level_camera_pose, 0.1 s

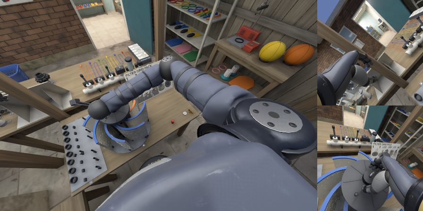R -271 515 312, -27 96 8, 12 -5 99, 64, tips 15 7 124, 21 86 126, 4 86 125, -13 87 121, -28 89 109. L -733 421 266, -32 86 38, 18 46 -87, 34, tips 15 -22 124, 23 -71 125, 6 -71 126, -10 -40 66, -22 -39 60. Base. Head -30 58. Camera 1575, 0 85 53, 100 0 0
R432629328473596508512495599064t500500500i500500500m500500500r500500500l500500500 L317605316468586538518546413034t500500500i500500500m500500500r500500500l500500500 B500500500 E500500

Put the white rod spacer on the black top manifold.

R432621328473596508512495599064i500501500 Lm500501500
